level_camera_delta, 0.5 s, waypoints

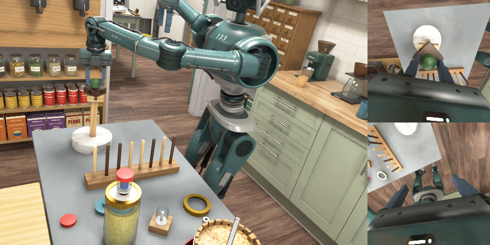R -46 226 1247, 0 100 0, -29 0 96, 110. L -270 439 1078, 1 100 0, 98 -1 21, 44. Base. Camera 1518, 7 46 89, 99 -16 0

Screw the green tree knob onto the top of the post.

R500500500 L500500500500500500458 B500500500
